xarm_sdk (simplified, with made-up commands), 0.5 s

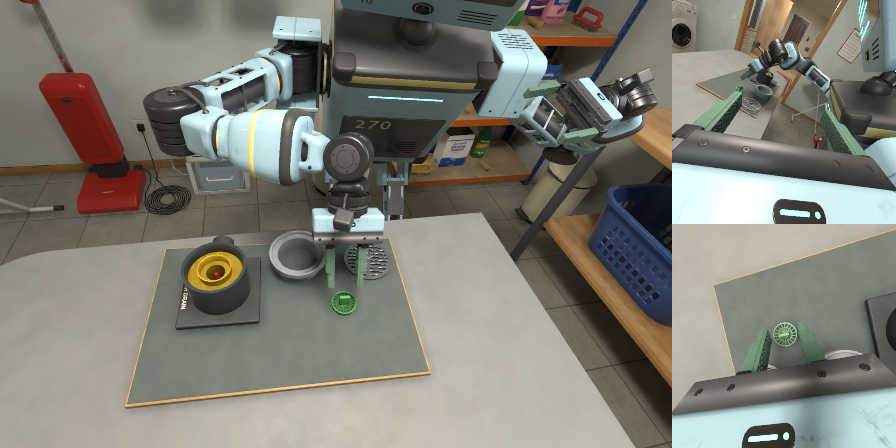R 568 -152 97, 49 2 -87, 5 -100 0, 38. L 311 243 279, 27 -96 -7, -92 -28 26, 110. Base. Camera 893 -223 590, -67 9 -73, 5 100 8
right.set_servo_cartesian([568.4, -151.7, 96.7, 179.7, -29.1, 3.0])
right.set_gripper_position(295)
left.set_servo_cartesian([310.7, 242.6, 278.9, 105.1, -74.5, 1.2])
left.set_gripper_position(850)
base.move(0.0, 0.0, 0.0)

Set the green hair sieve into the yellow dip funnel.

right.set_servo_cartesian([568.9, -147.4, 81.6, 179.8, -29.5, 3.7])
left.set_servo_cartesian([310.6, 242.0, 279.1, 105.2, -74.6, 1.1])
base.move(0.0, -0.2, 0.0)
